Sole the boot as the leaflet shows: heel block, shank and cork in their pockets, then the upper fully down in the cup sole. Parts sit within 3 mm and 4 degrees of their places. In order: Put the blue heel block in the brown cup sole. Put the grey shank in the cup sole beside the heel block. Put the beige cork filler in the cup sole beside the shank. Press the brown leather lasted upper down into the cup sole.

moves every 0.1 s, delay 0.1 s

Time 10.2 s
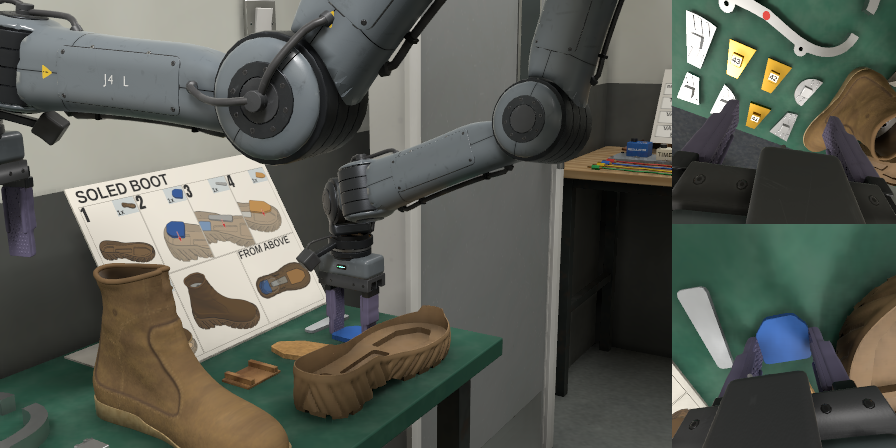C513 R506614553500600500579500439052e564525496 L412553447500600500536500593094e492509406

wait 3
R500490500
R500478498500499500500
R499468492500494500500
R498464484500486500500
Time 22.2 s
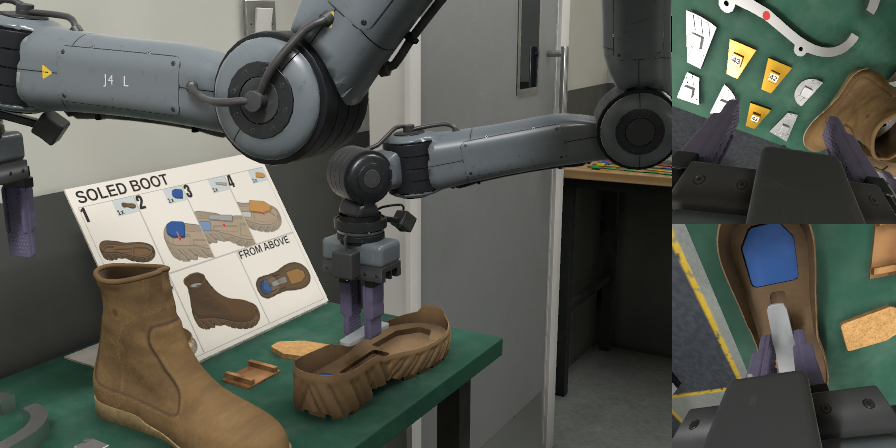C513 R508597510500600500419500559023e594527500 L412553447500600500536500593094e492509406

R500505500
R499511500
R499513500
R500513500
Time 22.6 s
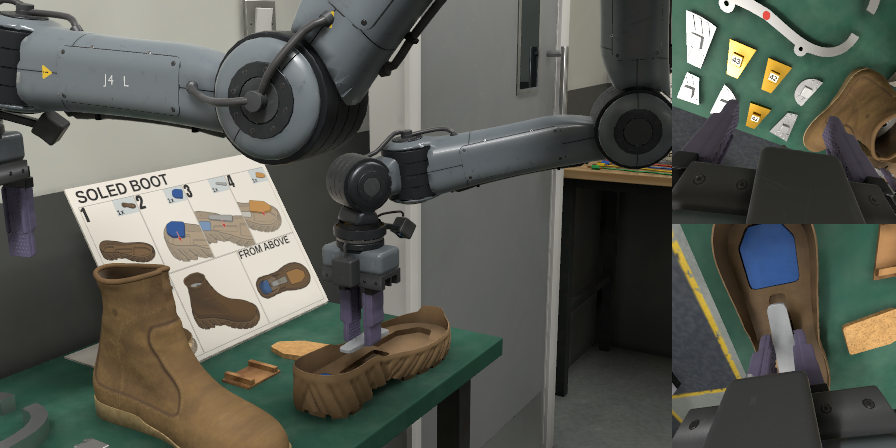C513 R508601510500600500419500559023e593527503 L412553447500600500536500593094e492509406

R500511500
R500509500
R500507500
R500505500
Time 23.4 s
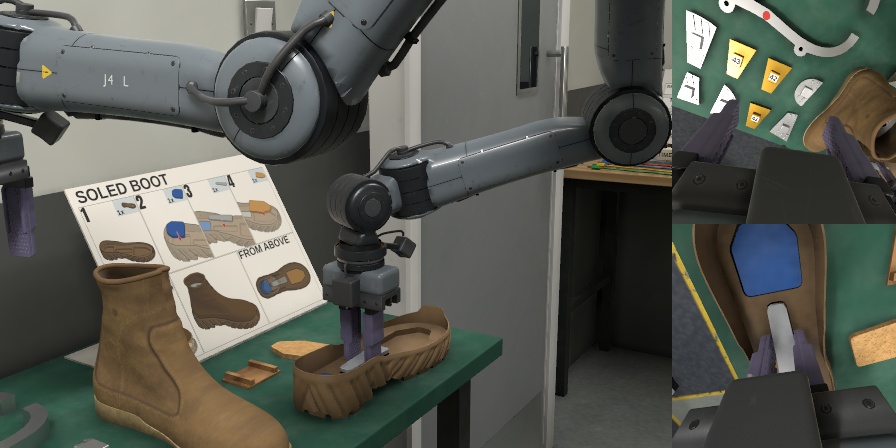C513 R508607510500600500419500559023e593527506 L412553447500600500536500593094e492509406

R500502500
R500502500500500500510
R500501500500500500507
hold
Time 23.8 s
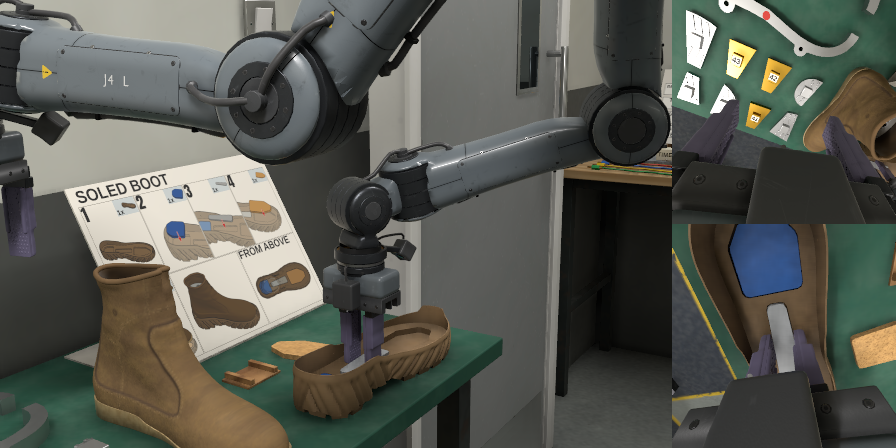C513 R508608510500600500419500559023e593527507 L412553447500600500536500593094e492509406

hold
hold
hold
hold
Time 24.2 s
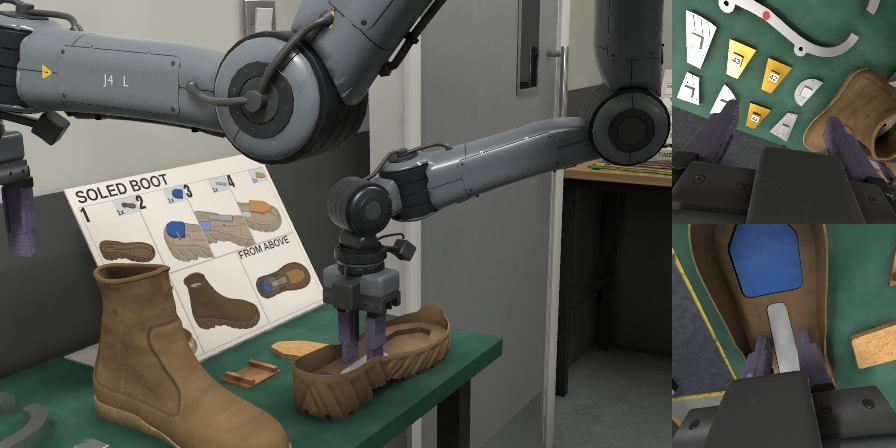C513 R508608510500600500419500559030e593527507 L412553447500600500536500593094e492509406

hold
R500491500
R499481500500500500540
R497469503500503500540
R494462508500509500540
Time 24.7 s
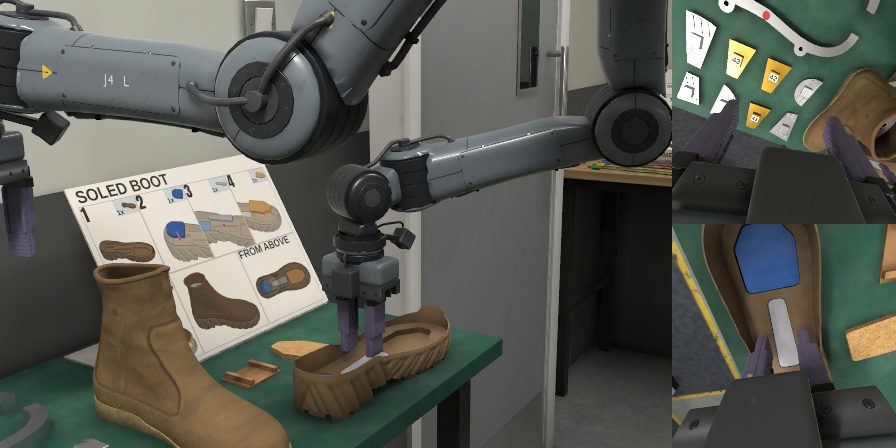C513 R508600511500600500420500560030e593527502 L412553447500600500536500593094e492509406

R488470518500526500540
R481484528500542499527
R476498535500548499500
R475509537501549500500
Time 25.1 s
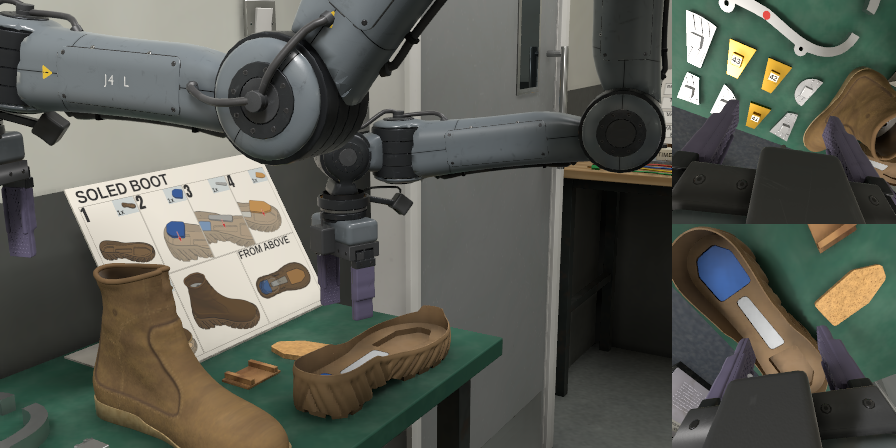C513 R500592522500600499463501593072e585528497 L412553447500600500536500593094e492509406

R478516533501547500500
R482518528501543500500
R486516521501534500500
R490512515501523501500
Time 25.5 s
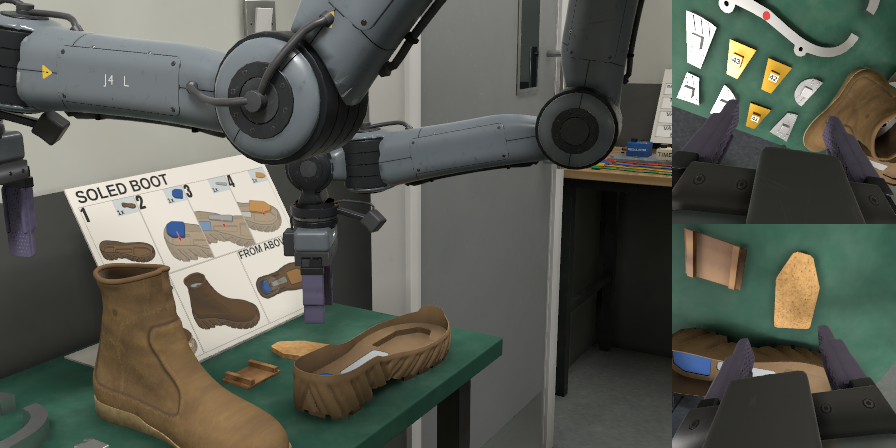C513 R492599534501600500525500597072e575527503 L412553447500600500536500593094e492509406

R494508510501514501500
R497505506500509500500
R497503503500505500500
R498502501500503500500
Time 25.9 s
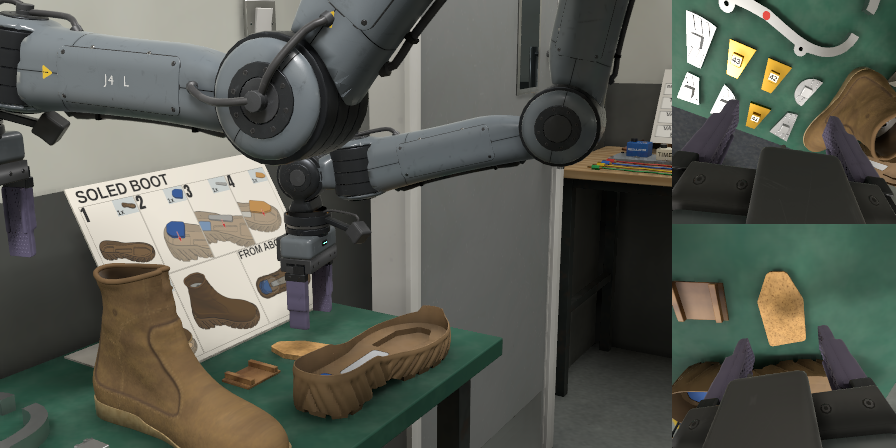C513 R490601537500600500541500591072e572527504 L412553447500600500536500593094e492509406

R500501501
hold
hold
hold
R500508500
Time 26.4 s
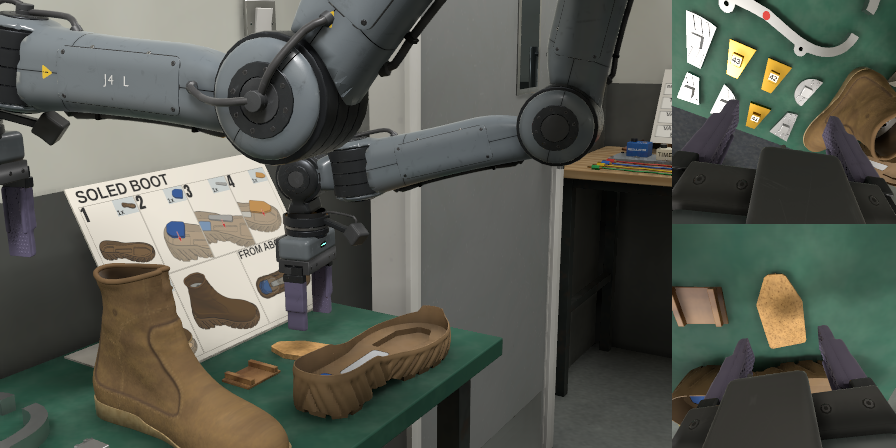C513 R490602537500600500542500591072e572527504 L412553447500600500536500593094e492509406

R500516500
R500521500
R500522500
R500518500
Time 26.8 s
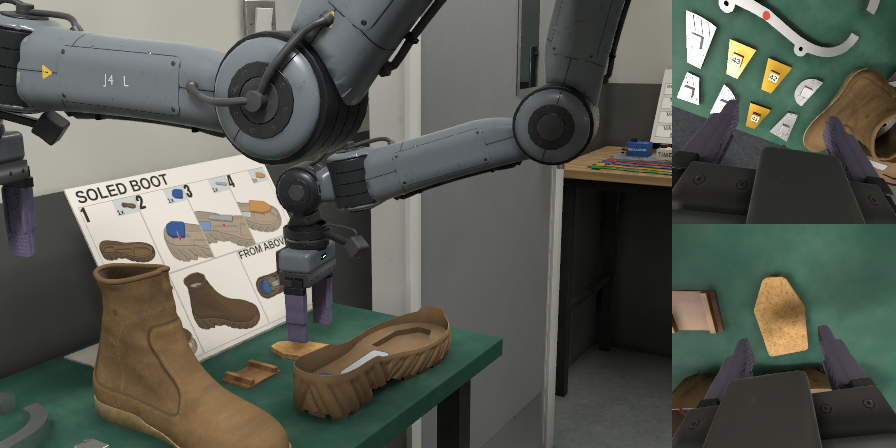C513 R490609537500600500542500591072e569526505 L412553447500600500536500593094e492509406

R500512500
R500507500
R500505500
hold
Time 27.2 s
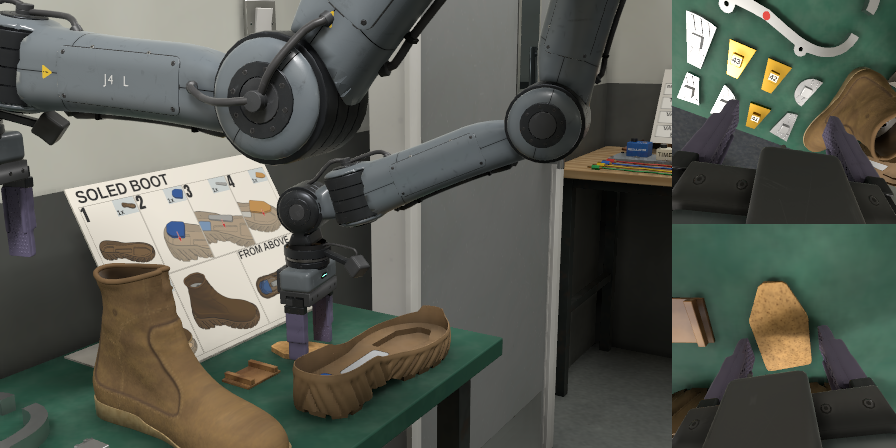C513 R490614537500600500542500591072e568526506 L412553447500600500536500593094e492509406

hold
R500500499500500500460
R501500499500500500460
R500500500500500500460
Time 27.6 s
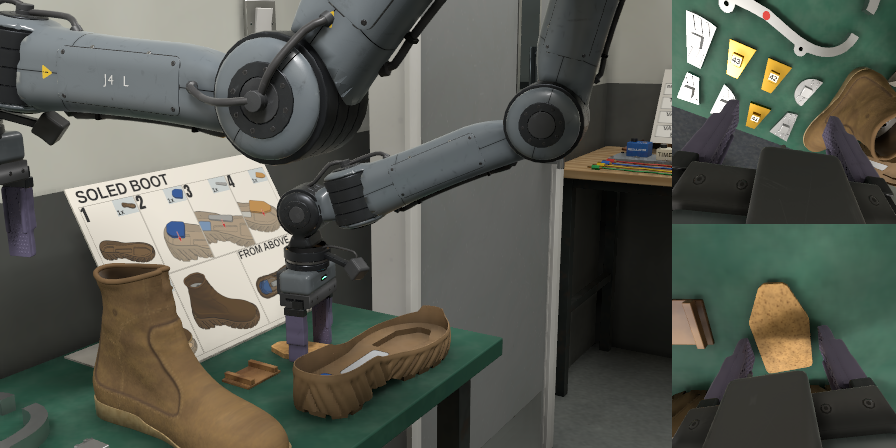C513 R490614537500600500542500591071e568526506 L412553447500600500536500593094e492509406

hold
R500500500500500500460
R500500500500500500490
R500500500500500500490
R500500500500500500490
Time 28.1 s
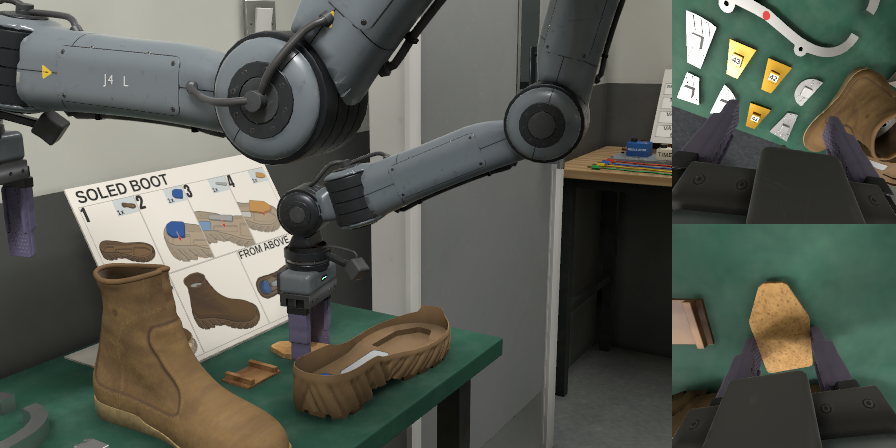C513 R490614537500600500542500591056e568526506 L412553447500600500536500593094e492509406

hold
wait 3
R500490500
R501479500500501500500
R506469499500505500500
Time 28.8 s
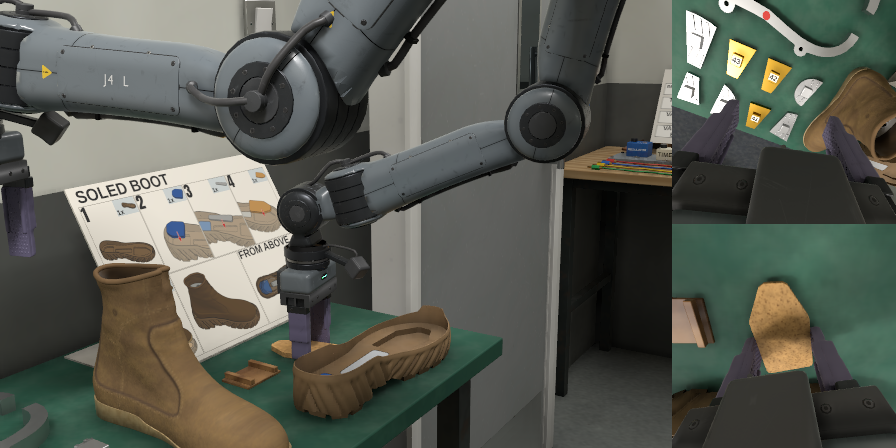C513 R490611537500600500542500591056e570526505 L412553447500600500536500593094e492509406

R511464497500511500500
R518472496500526500500
R524484495500541500500
R530494493500547499500
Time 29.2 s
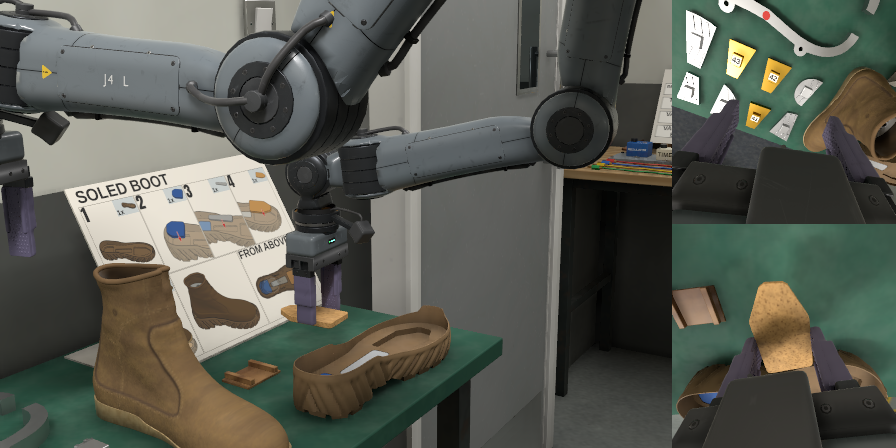C513 R496598536500600500566500575056e579528499 L412553447500600500536500593094e492509406

R534499492500548499500
R534501493500548500500
R531503494500548500500
R527504494500547500500
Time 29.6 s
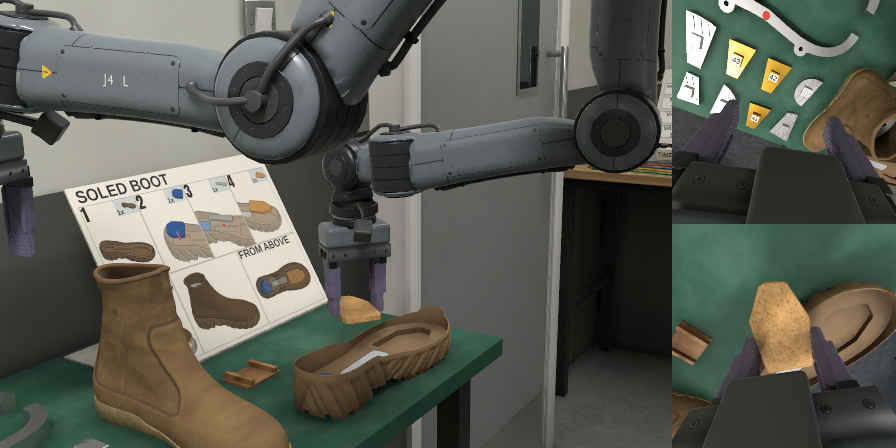C513 R511598533500600500599500511056e589528491 L412553447500600500536500593094e492509406

R525504495501545499500
R522503495500536499500
R516503497500526500500
R510502498500517500500
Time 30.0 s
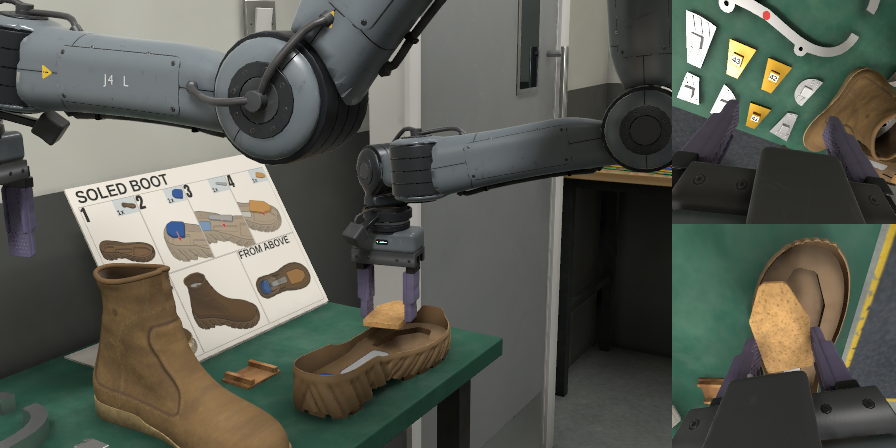C513 R521599530500600500587500451056e593527484 L412553447500600500536500593094e492509406

R506501499500510499500
R504501500501505499500
R502501500500503500500
hold
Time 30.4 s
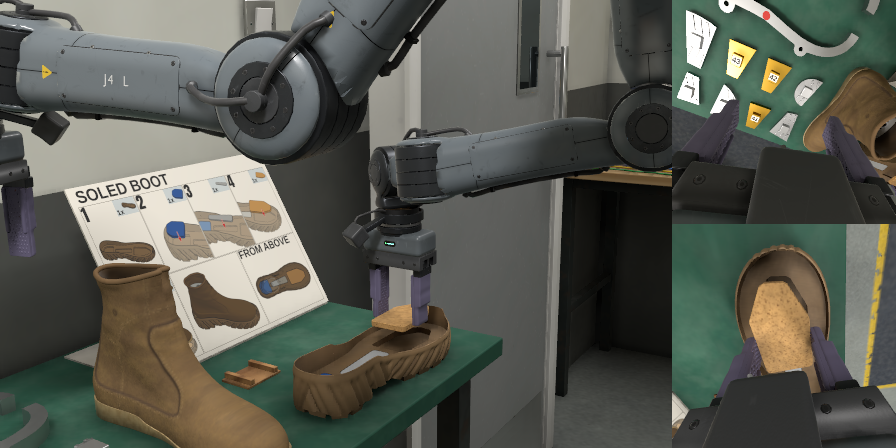C513 R523600530500600500579500439056e593526483 L412553447500600500536500593094e492509406

hold
R500499500
hold
R500501500
